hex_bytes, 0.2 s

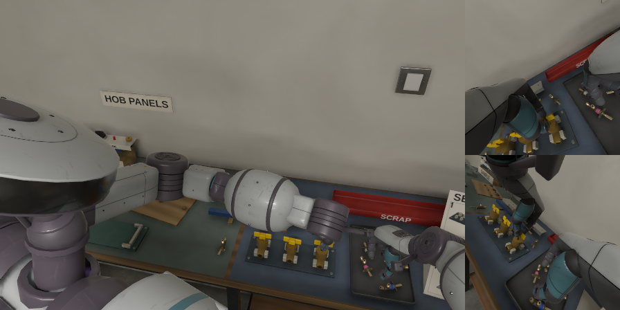R 371 857 655, -8 99 9, -19 -11 98, 28, tips 21 24 153, 22 91 155, 9 54 93. L 238 852 732, 1 100 5, -13 5 -99, 0, tips 22 -43 153, 25 -72 155, 9 -55 79. Base. Camera 954, -2 59 81, 100 3 0

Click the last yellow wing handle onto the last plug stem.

800800800800800800C4E8008008008008008008008008007F880683C800800800FEB800800800800800800800800800800800800
